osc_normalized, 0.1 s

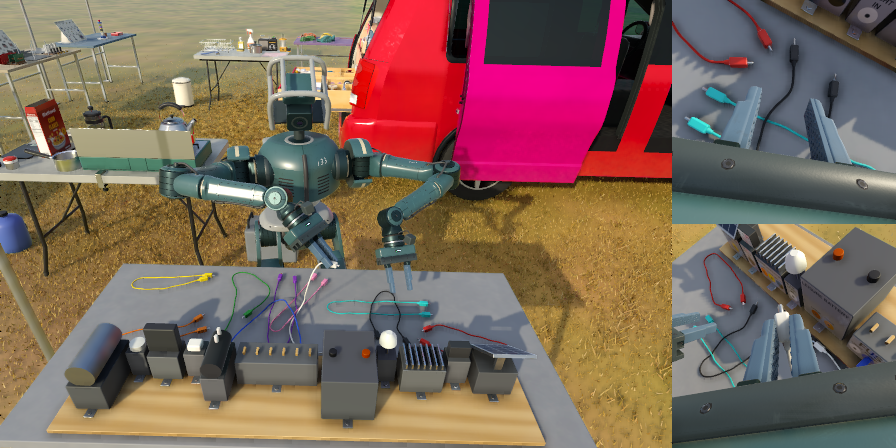R 572 -14 274, 59 52 -61, 66 -75 0, 12. L 537 210 117, 64 0 -77, 0 -100 0, 42. Base. Camera 1381 -211 894, -83 21 -52, 24 97 2

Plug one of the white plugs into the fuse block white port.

[-0.017, -0.036, 0.137, 0.026, -0.029, -0.027, 1.00, 0.000, 0.000, 0.000, 0.000, 0.000, 0.000, 0.24, 0.000, 0.000, 0.000]
